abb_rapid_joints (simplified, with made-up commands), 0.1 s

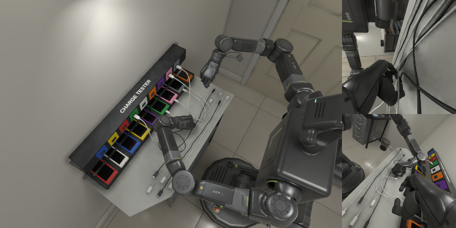R joints 87 64 -72 98 117 -78 -50, 444 -261 162, 0 1 -100, 12 99 1, 11, tips 18 28 107, 18 65 108, 6 43 74, -10 40 66, -21 40 59. L joints 74 12 -82 59 129 -79 -149, 477 -77 19, 12 -70 -71, 98 18 0, 4, tips 18 -33 106, 18 -60 108, 7 -45 63, -10 -42 56, -22 -41 51. Torso joints 277. Base. Camera 317 418 1049, 23 -42 -88, -89 -46 -1
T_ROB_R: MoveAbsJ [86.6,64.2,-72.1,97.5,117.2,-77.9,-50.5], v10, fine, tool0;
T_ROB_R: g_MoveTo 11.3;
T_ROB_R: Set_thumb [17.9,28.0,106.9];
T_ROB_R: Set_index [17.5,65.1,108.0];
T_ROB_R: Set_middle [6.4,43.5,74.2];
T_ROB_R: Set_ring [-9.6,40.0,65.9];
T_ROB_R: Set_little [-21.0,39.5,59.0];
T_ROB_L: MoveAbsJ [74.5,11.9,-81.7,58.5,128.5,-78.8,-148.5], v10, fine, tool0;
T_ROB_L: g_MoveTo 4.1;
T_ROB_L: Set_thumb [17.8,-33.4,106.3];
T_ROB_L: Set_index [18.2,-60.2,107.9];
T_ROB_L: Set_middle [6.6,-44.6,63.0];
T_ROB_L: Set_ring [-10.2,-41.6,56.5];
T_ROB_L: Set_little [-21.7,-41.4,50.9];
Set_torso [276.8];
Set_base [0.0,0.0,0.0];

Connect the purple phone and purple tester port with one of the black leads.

T_ROB_R: g_MoveTo 11.5;
T_ROB_R: Set_thumb [18.0,28.2,106.9];
T_ROB_R: Set_index [17.7,65.7,107.8];
T_ROB_R: Set_middle [6.3,44.1,73.5];
T_ROB_R: Set_ring [-9.7,39.9,65.8];
T_ROB_R: Set_little [-21.4,39.6,58.7];
T_ROB_L: MoveAbsJ [74.9,17.0,-80.8,67.8,127.3,-70.8,-139.5], v400, fine, tool0;
T_ROB_L: g_MoveTo 0.0;
T_ROB_L: Set_thumb [18.4,-38.7,103.6];
T_ROB_L: Set_index [19.1,-54.2,105.5];
T_ROB_L: Set_middle [6.6,-44.5,63.1];
T_ROB_L: Set_ring [-10.1,-42.5,55.8];
T_ROB_L: Set_little [-21.2,-41.0,51.2];
Set_base [0.1,0.0,0.0];
